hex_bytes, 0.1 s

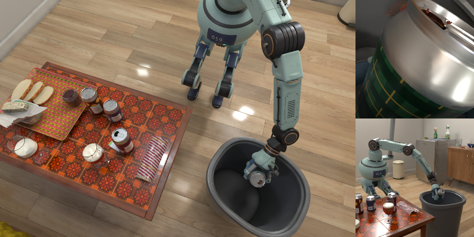R 336 913 167, -41 71 -57, -81 0 59, 27, tips 0 -37 145, 7 9 139, -10 14 141. Camera 1338, 2 89 45, 100 -3 0

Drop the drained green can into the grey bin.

800800800800800800E898007C58198048138127FC83D80E
